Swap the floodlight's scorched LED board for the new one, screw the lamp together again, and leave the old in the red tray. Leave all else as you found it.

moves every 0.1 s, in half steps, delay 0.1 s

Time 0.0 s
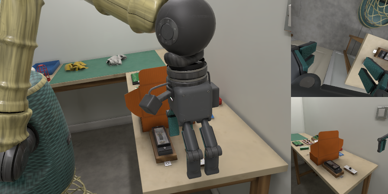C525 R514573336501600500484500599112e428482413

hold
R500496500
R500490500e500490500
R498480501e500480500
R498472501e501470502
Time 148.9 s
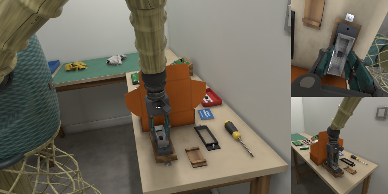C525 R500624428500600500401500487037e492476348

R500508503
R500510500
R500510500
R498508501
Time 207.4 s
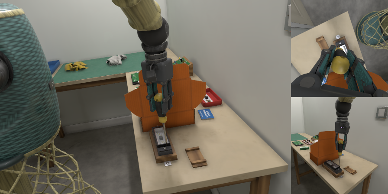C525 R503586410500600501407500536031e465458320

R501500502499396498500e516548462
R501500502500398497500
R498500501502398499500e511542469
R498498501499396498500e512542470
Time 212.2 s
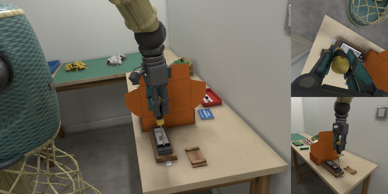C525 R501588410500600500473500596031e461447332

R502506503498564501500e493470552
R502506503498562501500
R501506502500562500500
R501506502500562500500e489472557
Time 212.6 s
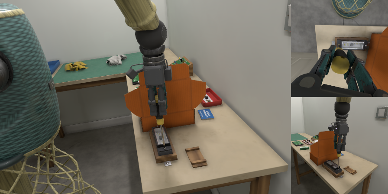C525 R501588411499600501520500598031e459441343

R501506502497562500500e489474560
R503506500497564500500
R503506500497564500500
R502506499497562500500e490478564
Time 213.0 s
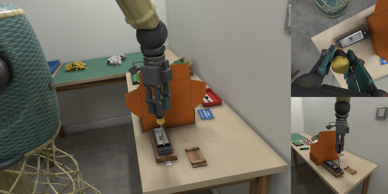C525 R502588411500600501562499578031e456435353

R502506499497562500500
R502504499497562500500
R502504499496562501500
R502504499496558501500e493488559
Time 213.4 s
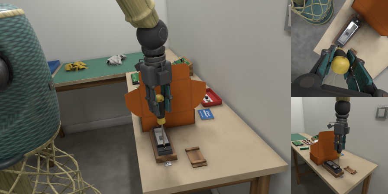C525 R502588411500600502591499541031e452431364

R500504497496536501500
hold
R499504498498504501500
hold
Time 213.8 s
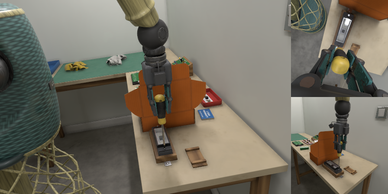C525 R503588411500600501599500515031e451429370

hold
R497496500
R499488498
R499486498
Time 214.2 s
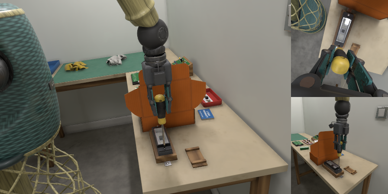C525 R503587411500600501599500514031e450429371

R498492501500492500500
R501498502499456498500
R500500500499416498500e518522432
R500500497502400499500
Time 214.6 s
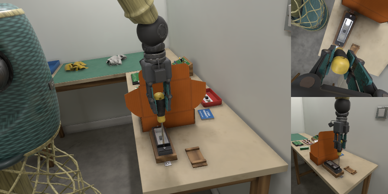C525 R503586411500600500596500529031e450429368

R500500497502398499500
R500500500500398500500e527542412
R500500503500396500500
R500500500502398499500e525550416
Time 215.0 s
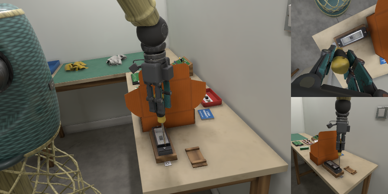C525 R503586410500600500547500588031e456437348

R500500497502398499500e524554420
R500500500499396498500e524556427
R500500503499396498500
R500500503500398500500e520552441
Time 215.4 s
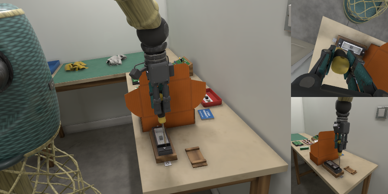C525 R503586410500600500460500592031e462451327

R500500500502398499500
R500500497502396499500e514550450
R499500498499396498500e515548458
R498500501499398498500
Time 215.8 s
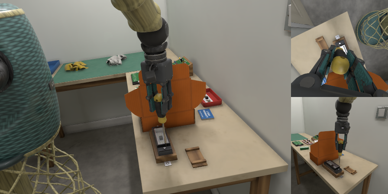C525 R503586410500600500407500536031e466462316

R500500503500398500500e512542467
R500500500502396499500
R500500500500396497500e509540470
R500500500499396498500
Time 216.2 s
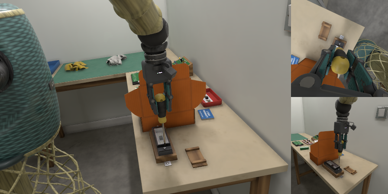C525 R503586410500600500405500468031e468469311

R500500500499398498500e508534478
R500500500500398500500
R498500501500396500500e507534479
R500500500500396497500
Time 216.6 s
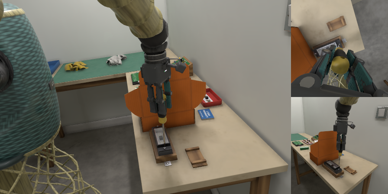C525 R503586410500600500457500410031e470476306

R500500500500402497500e505528483
R498498501500434500500
R498500501500468500500
hold
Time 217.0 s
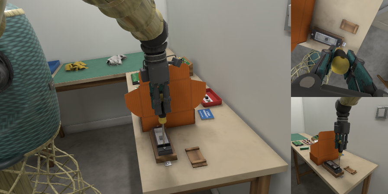C525 R503586410500600501523501403031e471482303

R498498501500498500500
hold
hold
R501502502
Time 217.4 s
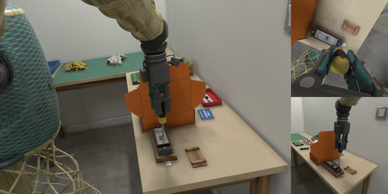C525 R503586410500600501528501404031e471482303

R502506503
R502512503
R501514502
R500508500500512500500
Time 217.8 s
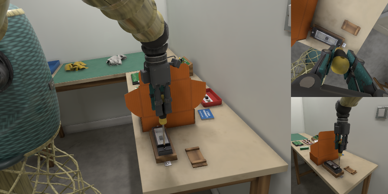C525 R503588410500600501528500404031e472483303

R499508498500530500500e501500502
R498508497501556502500e498498504
R498508497501578502500e495488507
R498508497500586503500e496482511
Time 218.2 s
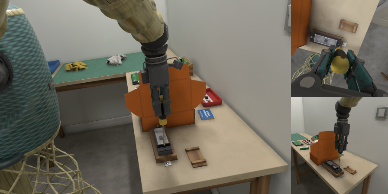C525 R503588410500600501504501400031e471482304

R496508498500588503500e497478512
R496508498500590503500e497480512
R494508499500588503500e497476515
R494508499501588502500e495474519
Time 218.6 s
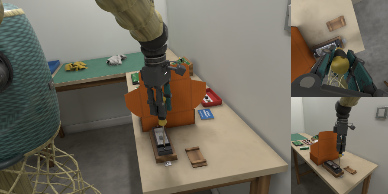C525 R503588409501600500442501419031e470477306

R496508501500590503500e496474518
R496508501500590503500e496474521
R496508501501588502500e495472522
R496508501501588502500e496470524
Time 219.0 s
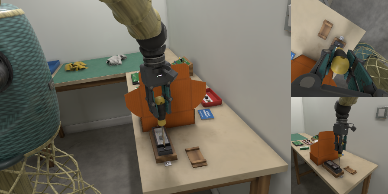C525 R502588409501600500404501473031e468470310

R497508502501590504500e498470530
R500508503501590504500e495468532
R498508504500590503500e495466535
R498508504501590502500e496466537
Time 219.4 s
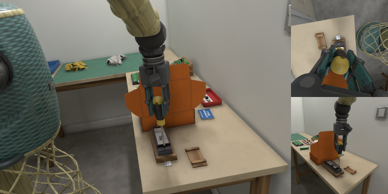C525 R502588409500600500408500539031e466463316

R500508503501588502500e494464541
R500508503501588502500e492462545
R500508503501590502500e492462547
R500508503501590502500e491460553
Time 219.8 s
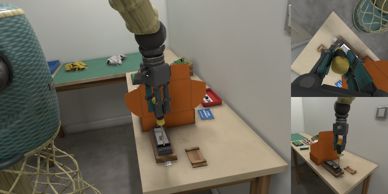C525 R501588410500600500452500588031e464454325

R502508503500586503500e491462556
R501500502500496500500e500502497
hold
hold
